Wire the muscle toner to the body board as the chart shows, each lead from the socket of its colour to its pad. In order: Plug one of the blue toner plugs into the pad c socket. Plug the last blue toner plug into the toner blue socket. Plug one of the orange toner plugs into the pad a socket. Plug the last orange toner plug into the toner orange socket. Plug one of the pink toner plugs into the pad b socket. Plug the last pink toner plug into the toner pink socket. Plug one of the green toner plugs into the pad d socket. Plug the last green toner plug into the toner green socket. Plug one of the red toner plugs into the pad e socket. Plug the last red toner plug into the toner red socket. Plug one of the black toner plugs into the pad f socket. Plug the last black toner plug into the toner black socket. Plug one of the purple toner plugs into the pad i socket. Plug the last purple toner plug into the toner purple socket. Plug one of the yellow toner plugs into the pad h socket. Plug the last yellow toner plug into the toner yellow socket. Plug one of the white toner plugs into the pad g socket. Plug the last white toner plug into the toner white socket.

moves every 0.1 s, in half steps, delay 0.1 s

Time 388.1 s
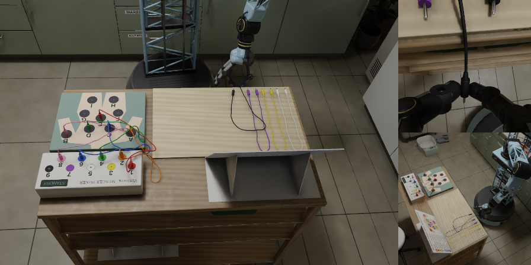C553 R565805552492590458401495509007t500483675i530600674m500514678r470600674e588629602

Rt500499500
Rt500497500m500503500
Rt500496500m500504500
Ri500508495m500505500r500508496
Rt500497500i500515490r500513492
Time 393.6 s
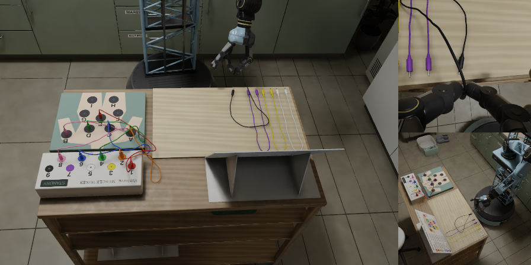C553 R555766541488584447401491508001t500486676i530596676m500510678r470601675e579599618

R434434468498500500500e435438474
R427446463496500501500e433448460
R421458462496498501500e431456448
R417472461496498499500e429468439
R412482460496498499500e430480432
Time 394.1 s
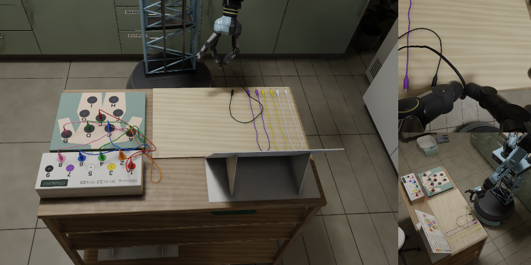C553 R538751533488583445401491507001t500486676i530594676m500510678r470601675e563587610

R410490458494498499500e436492431
R410498460493496497500e438500429
R410502458493496497500e431504426
R408500456494498499500e428504429
R406500457494498499500e424506431
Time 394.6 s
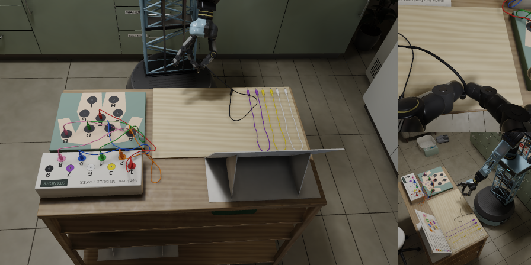C553 R511749520492579440400493505001t500486676i530594676m500510678r470601675e541585588

R404500457493496497500e420508434
R403500455493496497500
R403500455491496497500
R402500455491496497500e414514447
R402500457493496497500e415516453
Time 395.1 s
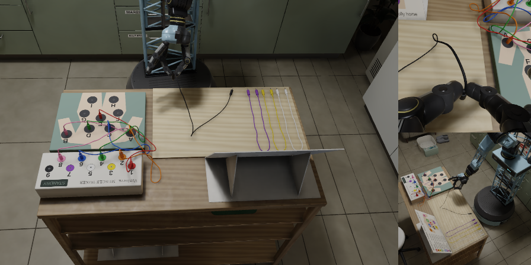C553 R485749508495575435400495502001t500486676i530594676m500510678r470601675e518588571

R402500455493496497500e416516457
R402500455493496497500e417518461
R403502455494496499500
R406504457494496499500
R413508462493496497500
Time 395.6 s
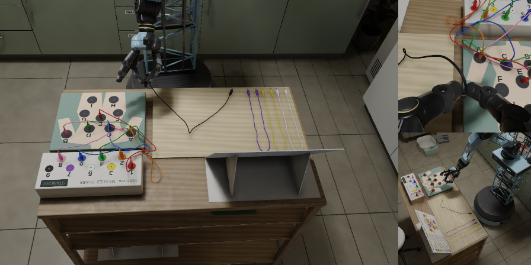C553 R460749497498572431400497499001t500486676i530594676m500510678r470601675e500592563

R422516466493498497500e438534468
R432526469e454544467
R445534473496498501500e458548466
R454540479e465548469
R463542486e475548472
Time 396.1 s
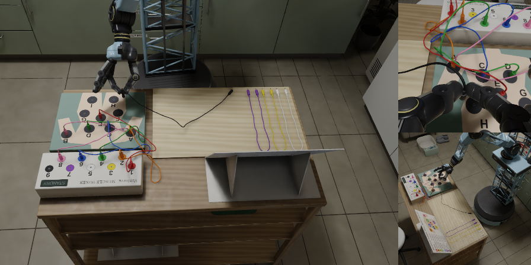C553 R439756487501569427400498496001t500486676i530594676m500510678r470601675e481604553

R478540489e484542476
R485534494e489536480
R489526496e493528485
R493518497e496520490
R498508498e497510496
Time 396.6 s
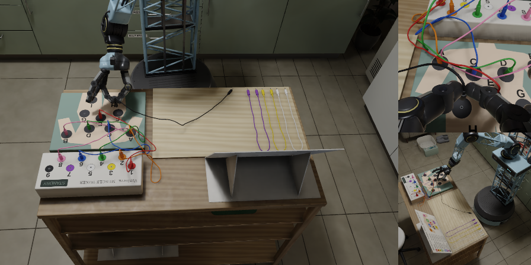C553 R433765485501568427400498496001t500486676i530594676m500510678r470601675e478613548

Re500504498
hold
R500500500
hold
R500504502
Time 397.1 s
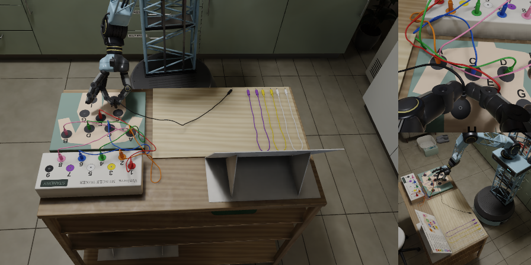C553 R433766485501568427400498496001t500486676i530594676m500510678r470601675e478613548

R501512506498500500500
R500520512
R500526514498502500500
R500526512496502499500
R501524508
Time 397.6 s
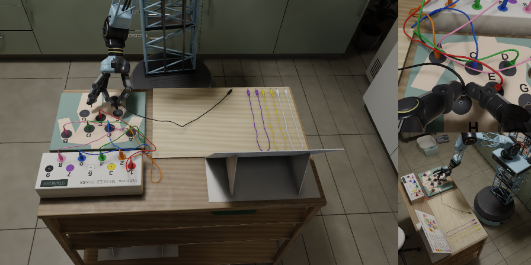C553 R433771487501567426400497497001t500486676i530594676m500510678r470601675e477617546

R500520502
R500518500e507522491
R500514502e507516493
R500510502
hold
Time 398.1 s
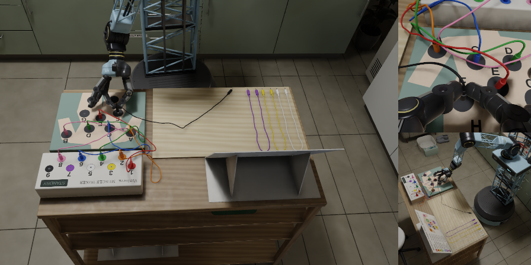C553 R433775488501566425400498497001t500486676i530594676m500510678r470601675e477623544

R500504500
hold
hold
hold
hold
R502506502502500502500
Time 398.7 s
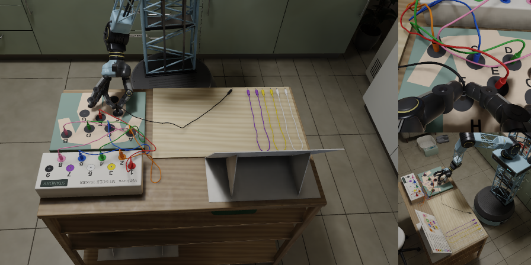C553 R433776488501566425400498497001t500486676i530594676m500510678r470601675e477623543

R500510502
R500516502
R500518500
R500520502
R500524502
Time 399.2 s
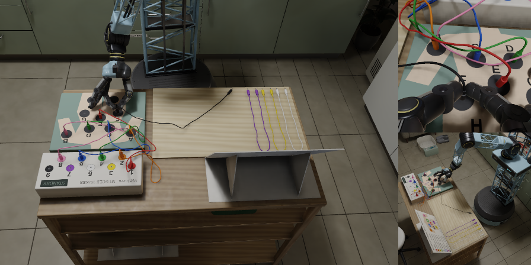C553 R433778488500567425400497497001t500486676i530594676m500510678r470601675e477625543

R500524500
R500522500
R500524500
hold
hold
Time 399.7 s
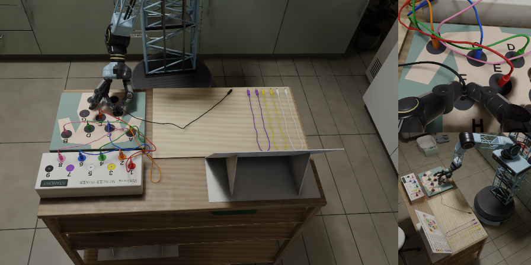C553 R434779488500566425400497497001t500486675i530594676m500510678r470601675e477626542

R500512502
R500502502r500506497
R500502500t500503498i500508496m500493496r500513491
Rt500496500i500519489m500502499r500518487
Rt500492500i500523486m500509500r500513491
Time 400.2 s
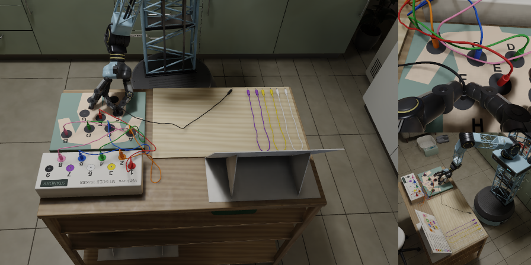C553 R434778488500567426400497497002t500485675i530601673m500511678r470611668e477625543

Rt500491501i500520487m500510501r500512491
Rt500492501i500513490m500510501r500508493
Rt500496500i500508493m500504500
Rt500499500r500504496
hold
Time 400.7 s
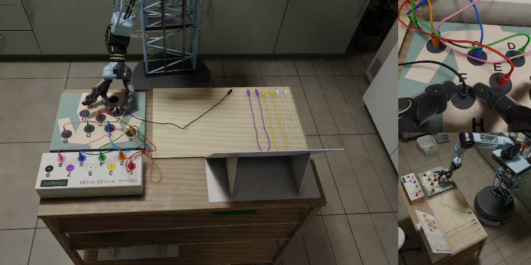C553 R434779488500567426400497497021t500477676i530623659m500521678r470621660e477625543

hold
R499492508e506498501
R499484516
R502470524
R505456528
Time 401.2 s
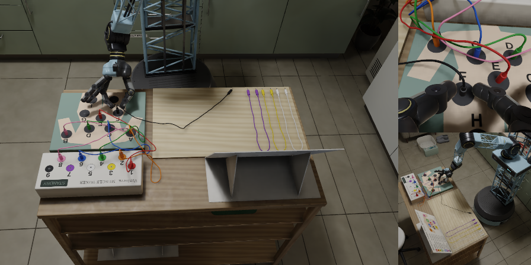C553 R434775491500567426400497497020t500477676i530624657m500521678r470621660e478622544

R508438525
R513424518e516424538
R516416512e521420543
R517418507e518420548
R513436504e510438539
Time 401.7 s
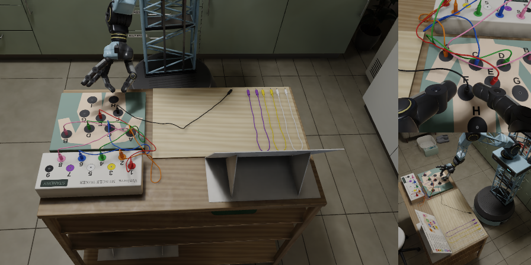C553 R437755496500567426400497497020t500477676i530624657m500521678r470621660e481602554

R509458503
R504480499
hold
hold
hold
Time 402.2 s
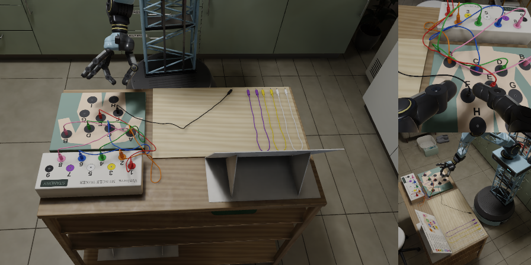C553 R438749496500567426400497497020t500477676i530624657m500521678r470621660e482597558

hold
Rt500490504m500510503
Rt500470507m500532506
Rt500443504m500549504
Rt500440497m500558497
Rt500457494m500543494
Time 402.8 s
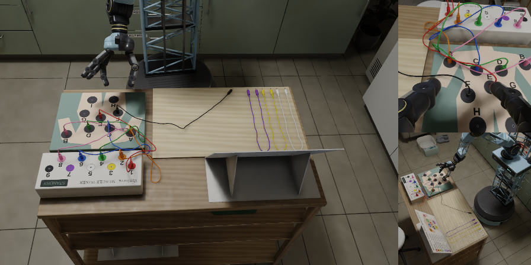C553 R438749496500567426400497497091t500442684i530624657m500557684r470621660e482597558

hold
Rt500488496
Rt500492497m500502499
R502500500t500498499m500499500r500503497
R506500501502500500500t500504500m500495500
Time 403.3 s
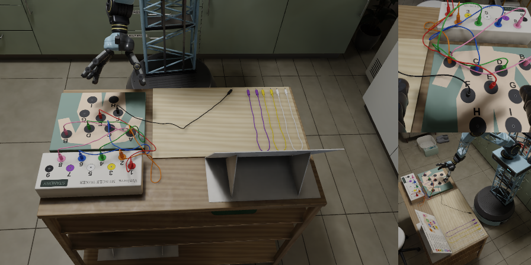C553 R438749496500567426400497497152t500408676i530624657m500590678r470621660e482597558

R515500504504502499500t500508500m500492500
R526498508506504499500t500510499m500490499
R536498510506506501500t500510499m500490499
R549498512506504501500t500509499m500490499
R561500514504502499500t500507500m500489500e551488514
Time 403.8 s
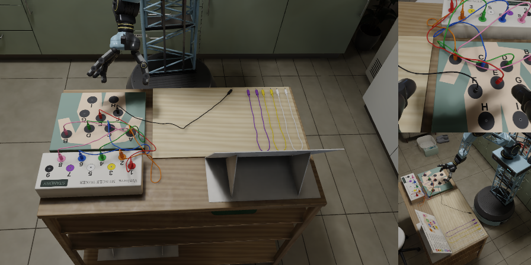C553 R446749498498571429400497500130t500421676i530624657m500575678r470620661e488593561

R568500519504502499500t500506500m500489500e559490515
R576500520506504501500t500506500m500489501
R579498522506506501500t500507499m500489500
R579498522508506499500t500508499m500488500
R579500522510506498500t500508500m500488500e564482532
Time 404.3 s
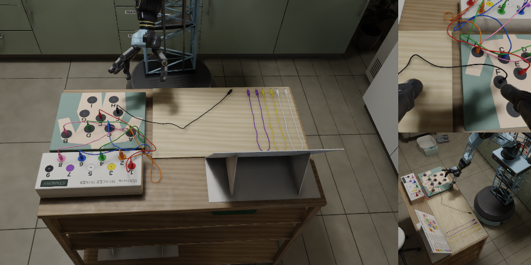C553 R465749503496574433400498503107t500430676i530624657m500560678r470620661e502590565

R578500520510508500500t500508500m500488500
R580498519512508500500t500509500m500489496
R580498519512510500500t500509500m500488490
R576502518514510500500t500510500m500489486
R578508518514510498500t500510500m500490486e556492533
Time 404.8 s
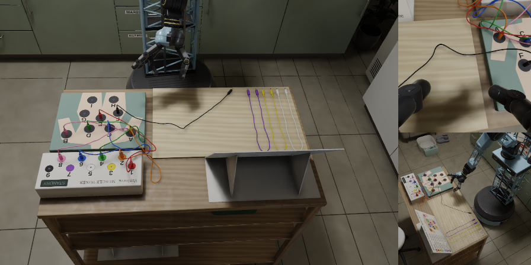C553 R486749509492580441401498511077t500441676i530624657m500541672r470620661e519585574

R574512518514510498500t500510499m500490491e558498531
R572514519516512499500t500510495m500490496
R570518517516512499500t500511490m500490499
R569522515516512497500t500511485m500494499
R567526515518512497500t500510486m500495500
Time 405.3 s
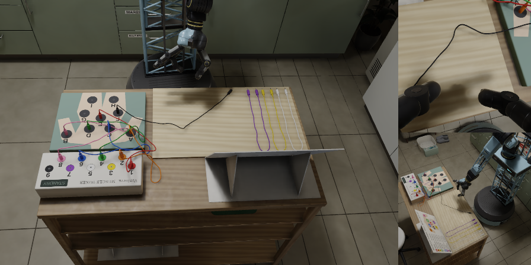C553 R506754514487588454402498522046t500457670i530624657m500526660r470620661e534585582

R565524516517512495500t500510491m500496500
R567524515515512493500t500508496m500497500
R565526516517512493500t500507499
R565528516517514493500t500506500
R565528514517514491500t500506501
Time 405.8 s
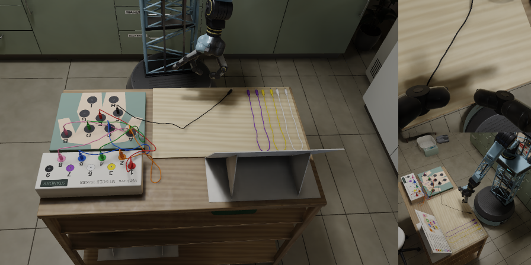C553 R525761518487595470406498534028t500470657i530624657m500522660r470620661e542589584

R565526514517514491500t500501500i500500501m500498499
R561526514517514491500t500503499i500497503m500493497r500502498
R557526513516514489500t500502500i500500501m500500501r500504496e487518472
R551526512518514489500t500501500m500499500e476518463
R540524508518514489500t500502500m500504501r500503497
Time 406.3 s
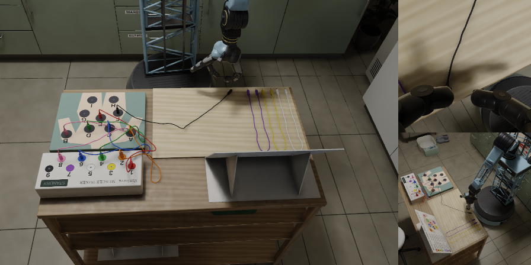C553 R543769523493599488412499548021t500475658i530624657m500519660r470619662e544595578

R534524507515514490500i500501499
R525524504513510490500
R517524503511508492500t500501500r500503497
R511522502507506495500r500503497
R509520503
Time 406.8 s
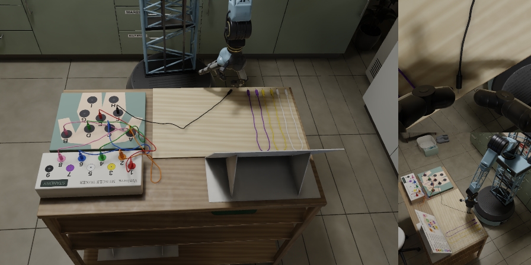C553 R550775524499600499417500556022t500476658i530623658m500522660r470617664e540600572

R509520503r500505496
R507520503500500498500
R507520503
R504518501r500505496
R504514501r500505496
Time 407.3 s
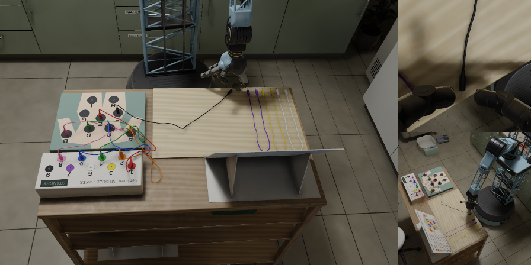C553 R552781525500600500417500556022t500476658i530623658m500522660r470621661e541605568

R504510501
R502508502
R502506500
hold
R500500500
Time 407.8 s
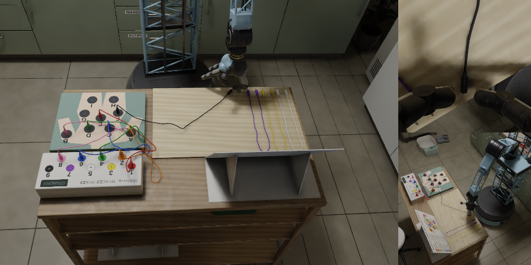C553 R553783525500600500417500556022t500476658i530623658m500522660r470625657e542607568

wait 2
R500508502
R500516502
R500526502
R500532502
R501530504
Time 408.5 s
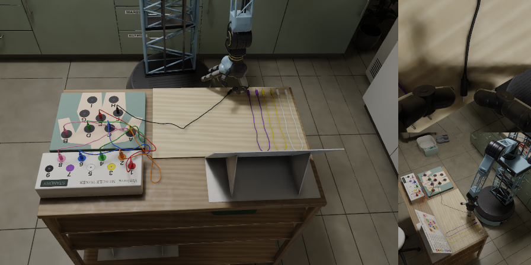C553 R553788525500600500417500556022t500476658i530623658m500522660r470625657e542611566

R501524504
R500514500500500500500
R500510500
hold
hold
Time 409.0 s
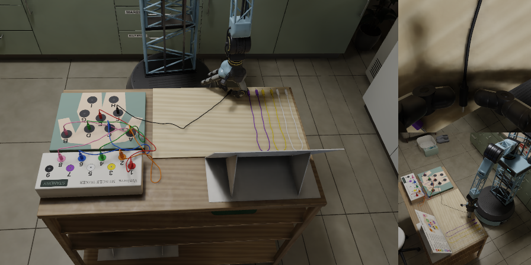C553 R553792526500600500417500556022t500476658i530623658m500522660r470625657e543615564

Rt500502500m500499500
Rt500505500m500496500
hold
Rt500504500m500496500
Rt500503500m500495500
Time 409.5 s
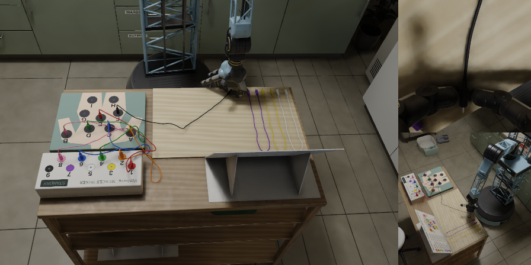C553 R553793526500600500417500556015t500480658i530623658m500519660r470625657e543615564

Rt500503500
Rt500503500m500496500
Rt500504500m500495500
Rt500504500
Rt500500499i500501499m500499500
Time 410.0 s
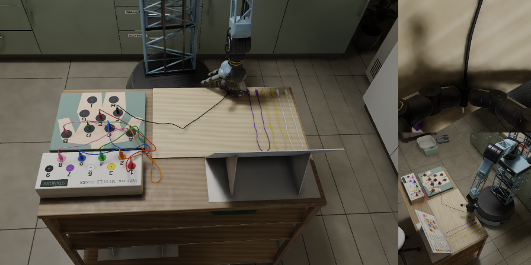C553 R553793526500600500417500556006t500484658i530623658m500513660r470625657e543615564

Rt500501499i500499501m500497498r500496503
Rt500501498i500495504m500496497r500493506
Rt500503498i500492506m500495497r500493506
R500496500i500492506r500492506
R500492500t500503499i500492506r500492506
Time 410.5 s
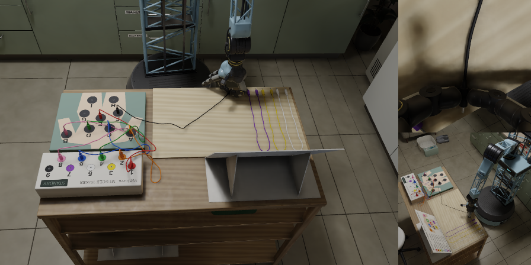C553 R553792526500600500417500556005t500484657i530616664m500513659r470617663e543614564

R498486500i500492505r500492506
R498482500i500492505r500492505
R500480500i500493504r500492505
R500480500i500493504
R500484500i500493504r500494503
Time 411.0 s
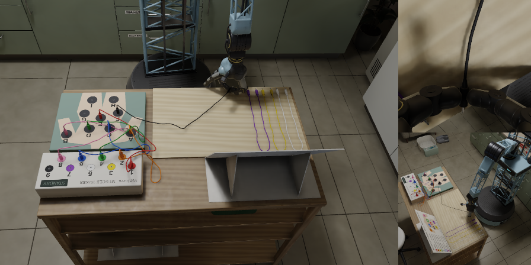C553 R553788526500600500417500556005t500484658i530605671m500513659r470606671e543611566

R500490500
R500494500
Rr500498501
hold
hold
R491500495500498500500
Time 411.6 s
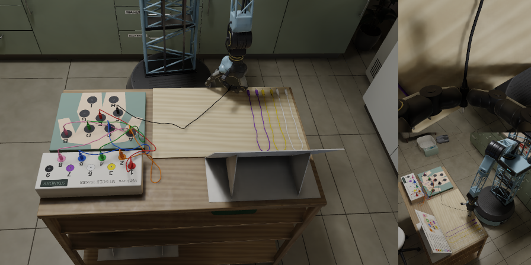C553 R553786526500600500417500556005t500484658i530600674m500513659r470601673e543609567

R480498489500496500500
R466496477500494500500
R454494469500490500500e453496475
R441492461500488500500e443496471
R432490456502488500500
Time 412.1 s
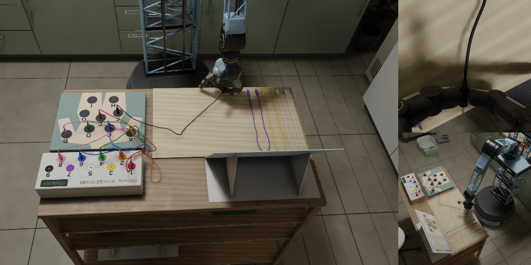C553 R543785519500600500413500550005t500484658i530600674m500513659r470600673e533609562

R427490453502488500500
R427490451500486500500
R427490451498486500500
R427490453500486500500
R428490455500486500500
